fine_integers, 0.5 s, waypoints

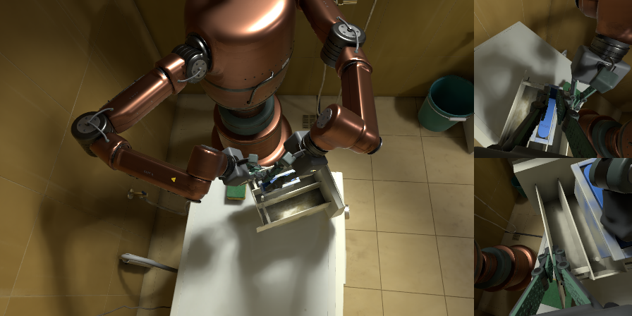R 480 -306 1005, 20 50 -84, 93 -38 0, 2. L 551 -332 1123, -22 -53 -81, -93 37 2, 15. Camera 763 -518 1954, -36 18 -91, 65 75 -11
48019,-30649,100505,-22781,-15275,-6664,220,55146,-33193,112255,14596,-21340,4483,1475

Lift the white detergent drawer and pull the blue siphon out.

50926,-34594,98790,-23597,-13432,-8181,5,54803,-30654,111962,15157,-19737,5988,0
